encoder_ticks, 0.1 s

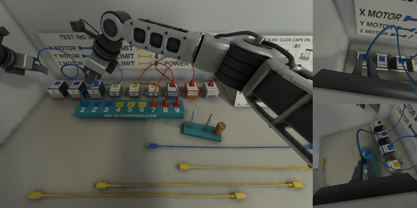R joints 86 -6 -81 65 93 -59 -19, 470 223 197, 5 63 -77, 100 -6 2, 13. L joints 107 70 -118 78 91 -39 3, 585 486 159, 65 0 -76, -9 -99 -8, 14. Torso joints 367. Base. Head 0 48. Camera 119 0 459, 67 0 -74, 0 -100 0
3028,1980,1132,2789,3108,1375,1830,13,3262,2847,711,2941,3088,1600,2083,14,367,0,0,2048,2047,2595

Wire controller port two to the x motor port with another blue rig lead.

2979,1897,1150,2627,3136,1383,1692,0,3194,2821,715,2889,3110,1717,2117,0,368,0,0,2048,2047,2595
